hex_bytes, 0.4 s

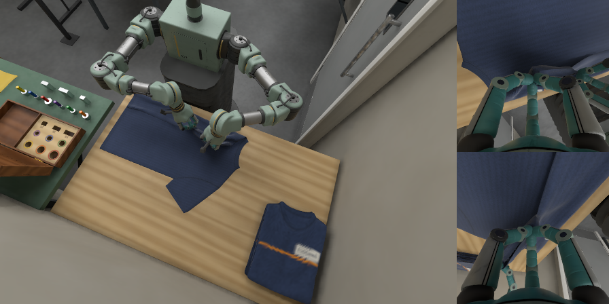R -142 914 448, 24 97 -10, 58 -6 81, 0, tips 0 -8 144, 5 3 143, -5 0 142. L -45 887 356, -23 97 8, -97 -23 6, 0, tips 0 9 144, 6 -4 142, -4 -4 142. Base. Camera 1822, 4 94 33, 100 -4 0

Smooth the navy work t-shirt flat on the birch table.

8038A874D800800800D9F800800800800800800800800800734835677800800800E09800800800800800800800800800800800800
